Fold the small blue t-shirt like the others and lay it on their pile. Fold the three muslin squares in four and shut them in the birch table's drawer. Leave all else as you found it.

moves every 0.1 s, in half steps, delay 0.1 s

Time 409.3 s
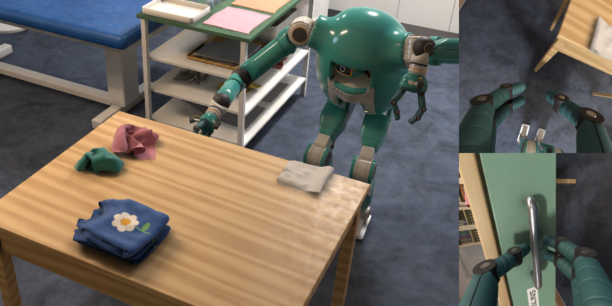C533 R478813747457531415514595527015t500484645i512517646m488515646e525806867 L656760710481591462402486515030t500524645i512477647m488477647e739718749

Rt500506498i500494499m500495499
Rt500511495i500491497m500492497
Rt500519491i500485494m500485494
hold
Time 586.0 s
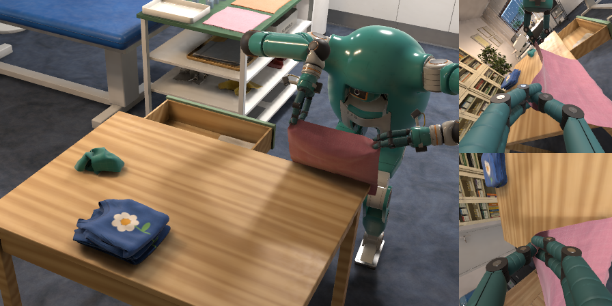C533 R558746672468571437532570564000t500495646i512502646m488505648e531723763 L617746641405529516532571563000t500501644i512501645m488495648e722729686

R481526465 L481528463
R483528467 L483528465
R483528467 L483528467
R483528469 L484528471
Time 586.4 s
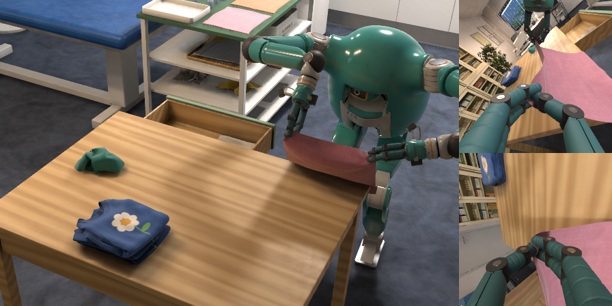C533 R554751664468571437532571563000t500495646i512502646m488505648e532727760 L613752633405529516532571563000t500501644i512501645m488495648e714733682

R485528471 L486530473
R488528475 L488528475
R490524481 L490524479
R495518488 L493516487
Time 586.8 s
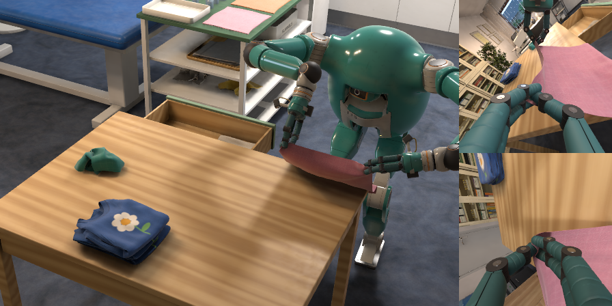C533 R551758658468571437532570563000t500495646i512502646m488505648e533730758 L610758628405529516532571563000t500501644i512501645m488495648e706737680

R497508494 L497510494
hold
L500500500
hold
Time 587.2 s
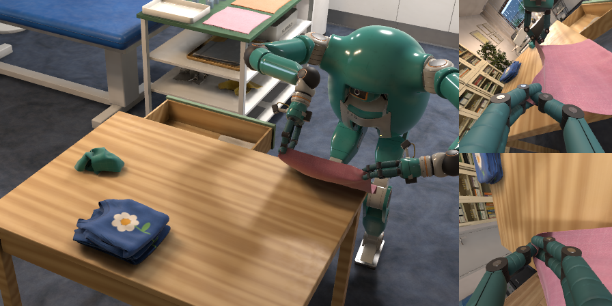C533 R550759657468571437532571563000t500495646i512502646m488505648e533731757 L610760626405529515532571563000t500501644i512501645m488495648e705738680

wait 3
L498498498
hold
L500500500
hold
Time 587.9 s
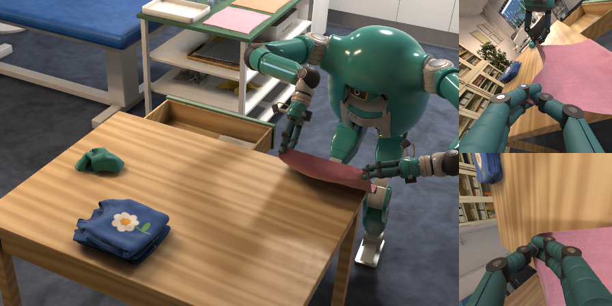C533 R550759657468571437532571563000t500495646i512502646m488505648e533731757 L609759626405529516532571563000t500501644i512501645m488495648e705738680

hold
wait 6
R498500498 L498502496
R496502494 L497502494
R495506490 L495504490
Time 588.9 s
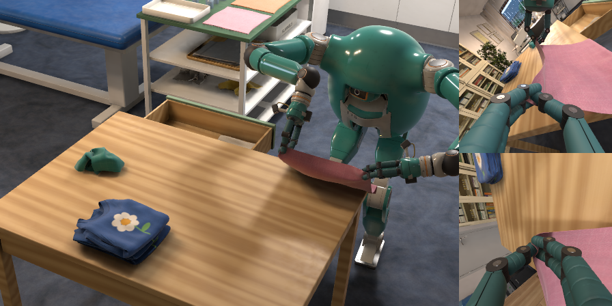C533 R550759657468571437532571563000t500495646i512502646m488505648e534731757 L609760626405529515532571563000t500501644i512501645m488495648e704739680

R495506486 L493506489
R493506487 L493506489
R493506487 L495506486
R493506487 L493506487
